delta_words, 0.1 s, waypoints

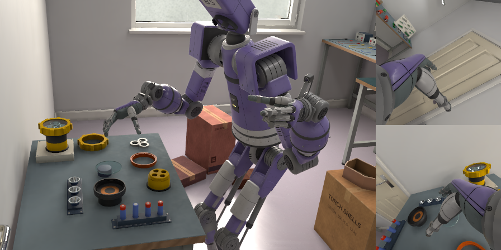R -204 625 1343, 6 57 -82, -100 0 -7, 96, tips 15 -12 123, 21 106 124, 4 106 125, -13 107 122. L 195 349 940, -99 -12 -11, -11 3 99, 72, tips 15 12 123, 16 -105 124, 6 -45 83, -10 -41 84. Base. Camera 794, 2 40 92, 100 -6 0

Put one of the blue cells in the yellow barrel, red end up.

R up 1 tipaway 0t500500500i500500500m500500500r500500500 L right 1 up 1 tipaway 0 close 1t500500500i500499500m500501493r500502486 B500500500
